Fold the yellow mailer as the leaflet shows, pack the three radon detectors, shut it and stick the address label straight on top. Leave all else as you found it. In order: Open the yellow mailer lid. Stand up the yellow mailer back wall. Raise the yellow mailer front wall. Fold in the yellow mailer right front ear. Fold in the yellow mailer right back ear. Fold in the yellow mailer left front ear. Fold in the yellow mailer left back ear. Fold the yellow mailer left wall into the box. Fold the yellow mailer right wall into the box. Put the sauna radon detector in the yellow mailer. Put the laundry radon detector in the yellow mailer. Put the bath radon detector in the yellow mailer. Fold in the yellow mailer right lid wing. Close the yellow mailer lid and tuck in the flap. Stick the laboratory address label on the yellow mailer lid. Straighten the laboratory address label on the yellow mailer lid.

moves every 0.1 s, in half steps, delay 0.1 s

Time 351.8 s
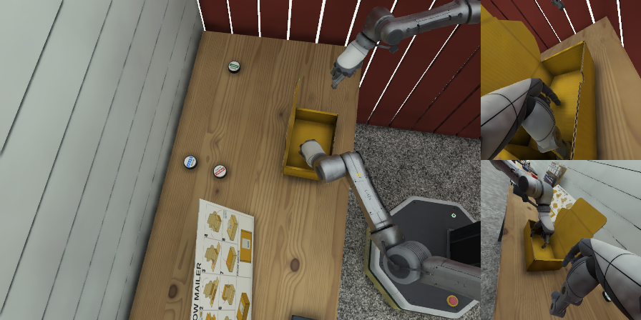C570 R567806430489599491424486437047t512509631i515597634m507547580r489543571e675746453 L540841371499600502538502408054t511499632i516405635m507453580r489456571e596787273

Li499503500
Ri500505499 Lt501494500i499504500
Rt500498499i500503499
Rt500499500
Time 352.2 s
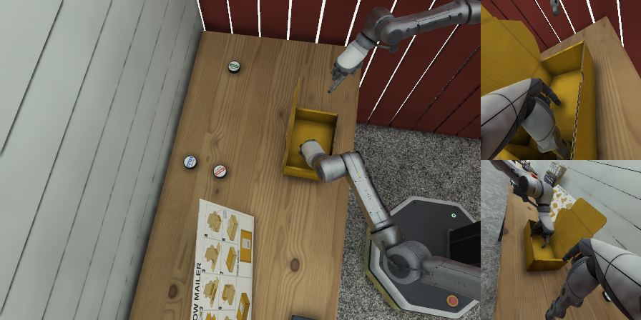C570 R567806430489599491424486437072t509491633i516611635m507547580r489543571e675746453 L540841371499600501538501408054t511499632i516405634m507453580r489456571e595787274

Rt500502500i500496501 Lt501493500i499505501
R489504509500504500500t500503501i500495502 L499504496
R476506522499512502500t500508502i500491503m500500499r500500499 L499472496i500505501
R467504529499516504500t500503500i500497500m499500500r500500501 L496432499
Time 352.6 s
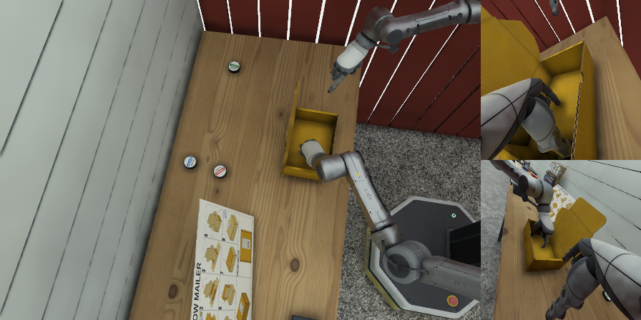C570 R566806432489599491422486438068t509493634i516608636m507547580r489543571e674747453 L540840371500600500539500408047t512493632i515407635m507453580r489456571e595787273

R469500530499518504500t501503500i500497500m500500501r500500501 L499396502t500499501i501500500
R471500531499518502500t500501499i500503498m500500501 L500390487500494500500i500497499e468470483
R469504532499518502500t501503499i500504498 L498396472500486500500t500499500e455464458
R467504531501518504500t501504500i500501498 L494406452500476500500e444458432
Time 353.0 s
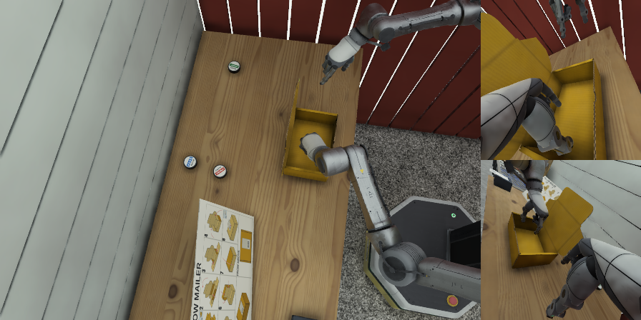C570 R559807439487599491415484449060t510498634i516600637m507547581r489543572e671749452 L540820370499600500542501409045t512492633i516408635m507453580r489456571e588782268

R467506529501520504500t501505500i500498498 L495414436502468501500i500500499e450464427
R469504532501520504500t501506500i500506498 L496416427502464501500e466476435
R469502532499518504500t500502500i500506499 L495416429502464501500e480486452
R469504532499518502500t500507500i500495500m500500498r500500499 L488416433501464503500t500500499e485486468
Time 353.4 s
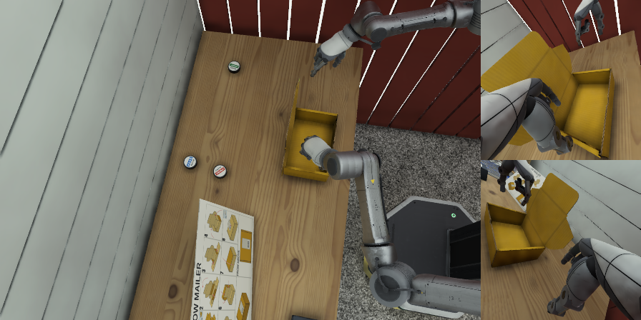C570 R551808446483598493410482461055t511504634i516604636m507547581r489543572e667751450 L538802357498600502561503421045t512491632i516407634m507453580r489456571e581777255

R469504532501518503500t500502500i500497500m500500499r501500500 L478414438501462503500i500501499e485480481
R469502530501518504500t501505500i500496500 L466412447501462503500t500499499
R471502526501516504500i500496500m500500501 L457412457502462501500
R482502517501512503500i500493500r499500500 L448414466501462503500
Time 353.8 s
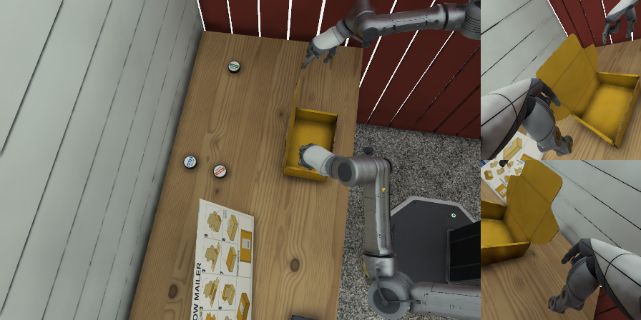C570 R544808453481598494406480473049t512508634i516600636m507547579r490543571e662753449 L533784346495600503580505440043t512490631i516408633m507453580r489456571e577772252

R494502506i500496500r499500500 L438416472501462503500
Rt500501500i500496500 L436416477501464503500
Rt500502500i500498500 L439420480501466503500
Rt500499500i500501500 L449432484501470503500
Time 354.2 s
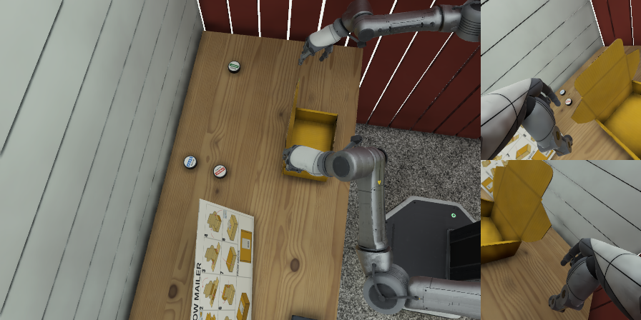C570 R542809454480598495405479476044t512510634i516593636m507547580r489543571e661754448 L520766340494600503593507463043t512490631i516408633m507453580r489456571e572761258

R501500498t500500501i500498500 L459448485501476503500
Rt500503500i500496500m500500499 L476470488499486502500
Rt500508500i500492500m500500497r500501497 L492486493
Rt500497500i500501500m500500499r500500499
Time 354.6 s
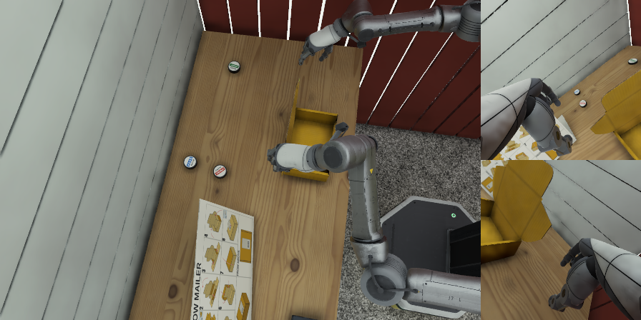C570 R542809455480598495405479476040t512512634i516590636m507547580r489543571e661754448 L512757338493600502597508477043t512490631i516408633m507453580r489456571e570755261

Rt500497500i500502500m500500501r500500501 L503500499499500502500
hold
hold
hold
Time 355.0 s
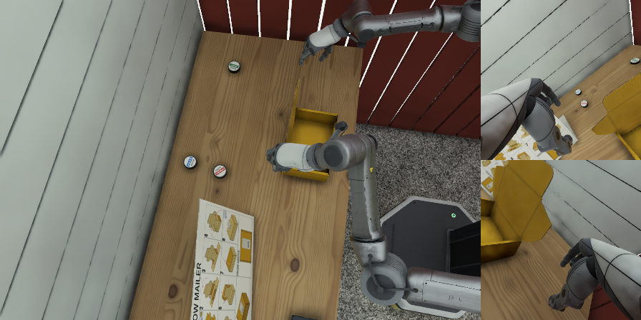C570 R542809455480598495405479476042t512511634i516591636m507547580r489543572e661754448 L512757338492600502597508477043t512490631i516408633m507453580r489456571e570755261

R503498497 L501500496
R504496495 L502500492
hold
R503496497
hold
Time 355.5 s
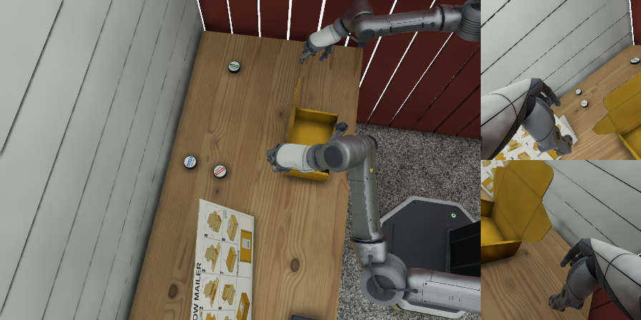C570 R543808454480598495405479476042t512511634i516591636m507547580r489543572e662753448 L513757338492600502597508477043t512490631i516408633m507453580r489456571e570755261

hold
hold
Lt500501501i500498501
Lt499507502i500491502
Lt497514503i500488503
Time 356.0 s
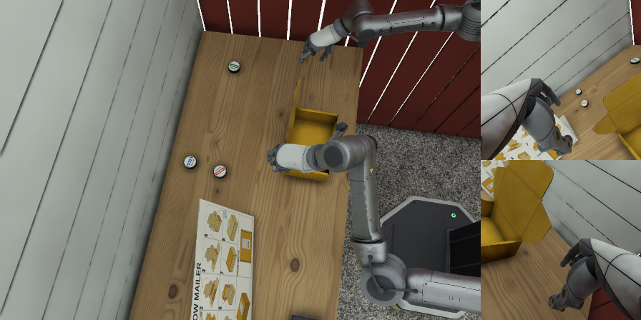C570 R543808454480598495405479476042t512511634i516591636m507547580r489543572e662753448 L513757338492600502597508477047t512492632i516404634m507453580r489456571e570755261

Lt497514502i500484501
Lt498512499i500492500
Li500494499
hold
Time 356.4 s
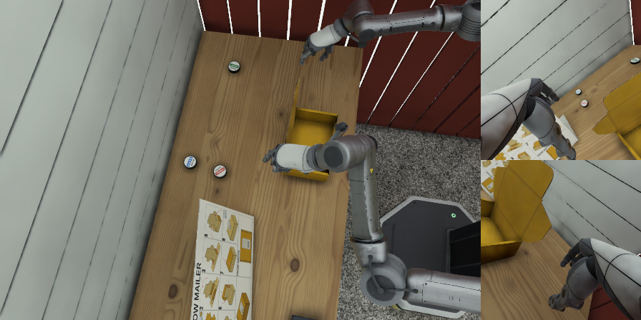C570 R543808454480598495405479476042t512511634i516591636m507547580r489543572e662753448 L513757338492600502597508477071t509508633i516390635m507453580r489456571e570755261

hold
hold
B501500500
B506499500
B514499500
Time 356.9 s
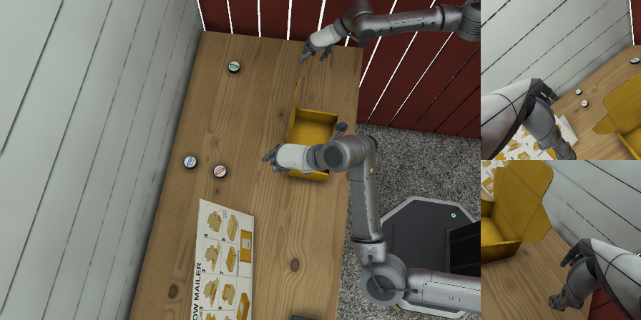C570 R542808454480598495405479476042t512511634i516591636m507547580r489543572e661753449 L512757338492600502597508477073t509510633i516388634m507453580r489456571e569755261

B523498500
B530497500
B536496500
B541496500
